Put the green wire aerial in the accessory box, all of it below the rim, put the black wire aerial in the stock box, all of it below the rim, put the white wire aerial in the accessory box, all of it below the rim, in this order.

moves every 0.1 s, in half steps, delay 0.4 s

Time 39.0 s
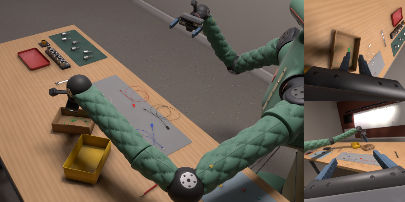C538 R541692629449507415414490551110e641786710 L427729526471582549518454587025e536717420

hold
hold
R502498499
R496498495
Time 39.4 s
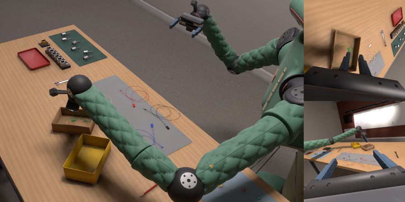C538 R542692629449507415414490551110e641786710 L427729527471582549518454587025e536717420

R489496493499500498500
R481496490497498497500
R473498484496498495500e469496492
R465498477493498495500e465494493
R460496474493498495500e458492491 Le494496508
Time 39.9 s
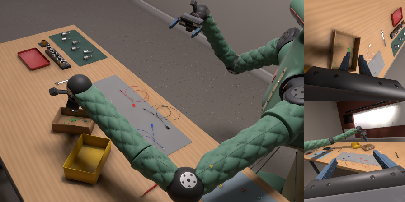C538 R541692628449507415414490551110e640786710 L427729527471582549518454587025e536717420

R452498468495498494500e450490487
R448498460495496494500e446484486
R443500454495496491500e442482484 L503496500
R436500446494498490500e436480483
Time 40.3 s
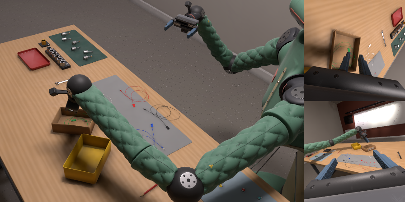C538 R534692624450506414413494550110e635784709 L427729527471582549518454587025e536717420

R434502441495498491500e434476480
R432504435497498490500e431472480
R429506429498496488500e427466478
R429510422498498488500e427462478
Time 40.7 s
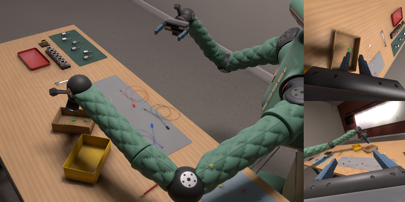C538 R522692615453506412412501547110e624781707 L427729527471582549518454587025e536716420

R426512416501498489500e424456478
R429516413504498489500e424452475
R428520409504500489500e423448474
R433524408507500489500e426442474
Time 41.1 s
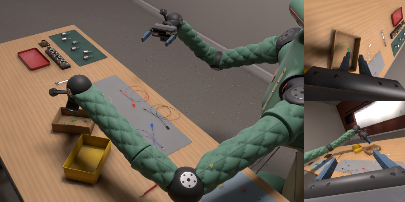C538 R507694601456507411411509545110e610775703 L427729526471582549518454587025e536716420

R435528411508502491500e429442471
R436530412511502491500e430438470
R438536414511504491500e432436469
R439538421512504492500e436432470
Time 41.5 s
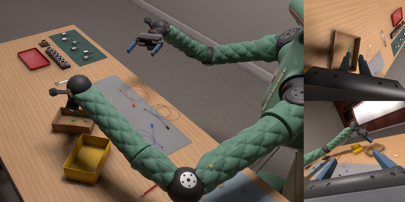C538 R492698582457512410412516544110e595765699 L427729526471582549518454587025e536716420

R443540430513504494500e441430471
R444540437515506496500e444430468
R448540445516506497500e449434467
R451540455516508500500e454438468
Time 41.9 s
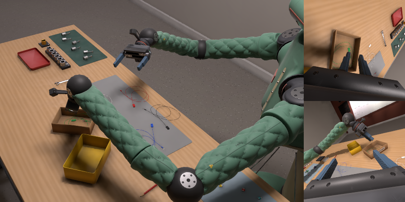C538 R478706564458521412413518546110e581751694 L427729526471582549518454587025e536716419

R451538463516508500500e457436468
R454536471516508500500e460434468
R456532479514508501500e464444467
R459528485515506503500e469446469
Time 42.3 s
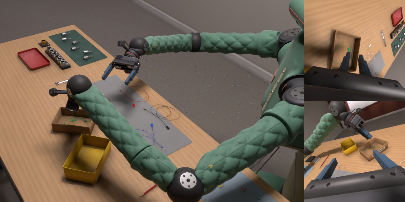C538 R466715551456532416415516551110e571737689 L427729526471582549518454587025e536716419

R464524491513506502500e474454472
R467518499513506502500e477460472
R472516500510506502500e480468473
R476512502508506504500e481472474
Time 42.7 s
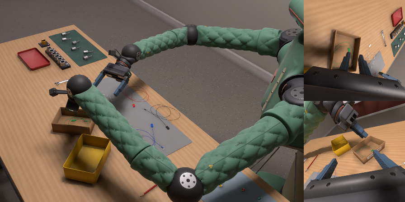C538 R456723545451540422418510557110e563723684 L427729526471582549518454587025e536716419

R481510503508504504500e485476479
R485506504507504502500e487482482
R490500503e489494481
R497500503e491506484
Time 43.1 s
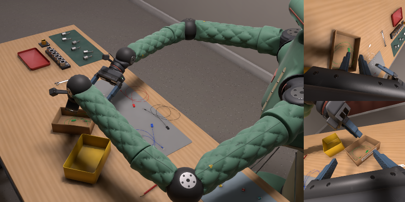C538 R449727544448545428420504560110e559713681 L427729526471582549518454587025e536716419

hold
hold
hold
R503496500
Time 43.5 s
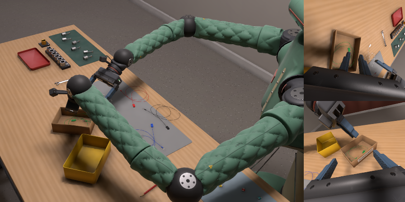C538 R445729544446547430421501562110e558707679 L427729526471582549518454587025e536716420

hold
hold
R506494500
R507494502
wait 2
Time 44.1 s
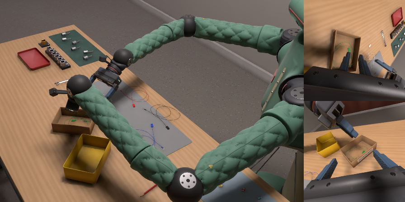C538 R445729544446547430421501562110e558707679 L427729526471582549518454587025e536716419

hold
R504494515502508499496 L517494504497502503500
R504492533500516497489 L536494509492504506503
R504488551500526494500 L564490514486508512500
R503490563498532491493 L585488517483510514506
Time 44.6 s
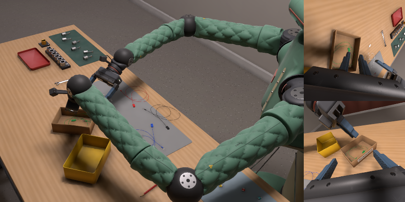C538 R446729544446547430421501562110e558707679 L427729526471582549518454587025e536716419

R504488570499536490500 L602488519480512517500
R503490571499536490493 L606490520479514518503
R503490568499536490500e510502515 L610490522476516518500
R503492568499536490493e510498515 L607490522477516517503
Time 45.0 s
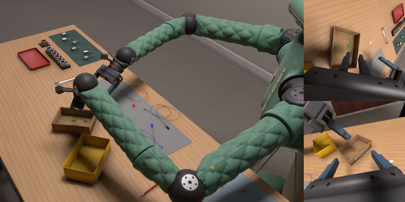C538 R446728550440548437428502570099e560705683 L433729528469583546523459589027e538715417

R503488571498536491500 L610490522477514517500
R503490568499536493492 L609490521479514518503
R503490571499536490500 L610490522476516518500
R503490568499536490493e503492503 L609492521476516518503e495488504
